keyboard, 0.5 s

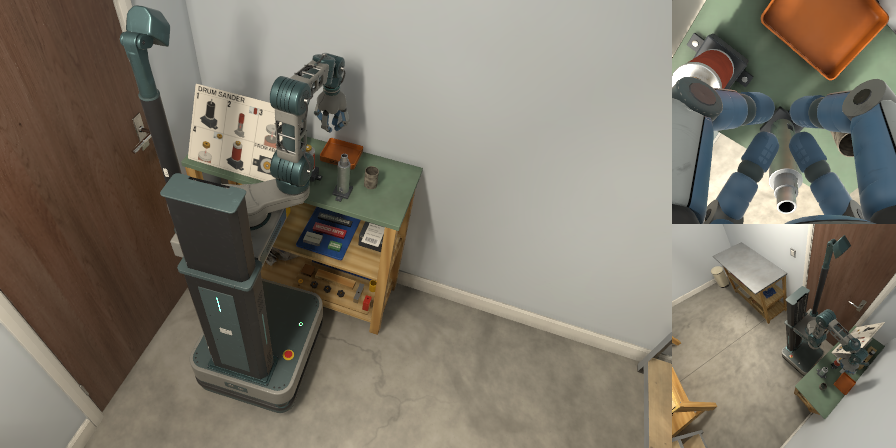R 17 1223 1530, 3 100 5, 90 0 -44, 23, tips 0 -23 156, 20 0 155, 0 19 155, -19 0 155. Base. Camera 1449, 2 76 65, 100 -3 0

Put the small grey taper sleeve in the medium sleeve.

> a40 f2 w58 i1 q20 z11 index 1 0 0 middle 0 2 0 ring -1 0 0
